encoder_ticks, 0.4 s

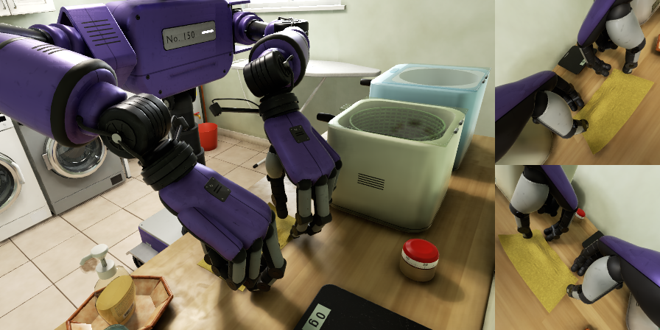R joints -50 121 37 94 106 -36 5, 811 -555 34, -9 0 -100, 94 34 -8, 42, tips 26 48 217, 41 116 219, 11 116 219, -17 70 116, -38 68 104. L joints 93 -22 -91 47 64 -67 55, 810 -360 35, -9 0 -100, -94 34 8, 43, tips 26 -47 218, 41 -116 219, 11 -116 219, -17 -71 115, -37 -69 105. Torso joints 413. Camera 1149 -890 515, -58 67 -47, 78 62 -7
1482,3421,2468,3123,3254,1638,2102,42,26,48,217,41,116,219,11,116,219,-17,70,116,-38,68,104,3107,1797,1011,2582,2780,1284,2673,43,26,-47,218,41,-116,219,11,-116,219,-17,-71,115,-37,-69,105,413

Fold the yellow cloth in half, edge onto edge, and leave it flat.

1571,3370,2408,3234,3133,1661,2209,43,26,47,218,41,116,219,12,117,219,-17,70,116,-37,68,104,3126,1856,996,2759,2718,1247,2800,43,26,-47,218,41,-116,219,11,-116,219,-17,-71,115,-37,-69,105,414
